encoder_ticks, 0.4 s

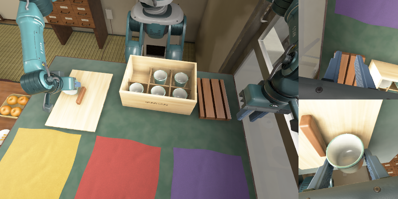R joints 82 34 -101 57 -79 108 -166, 470 -310 797, -57 -9 -82, 15 -99 0, 57. L joints 96 39 -94 59 -86 92 -160, 592 324 923, 0 0 -100, 0 -100 0, 26. Torso joints 317. Base. Camera 828 56 1342, -52 -5 -85, -12 99 2
2982,2434,899,2695,1153,3272,163,57,3139,2490,982,2718,1068,3096,225,26,317,0,0,2048

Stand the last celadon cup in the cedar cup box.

3000,2457,909,2734,1149,3262,181,48,3139,2490,982,2718,1068,3096,226,26,317,0,0,2048
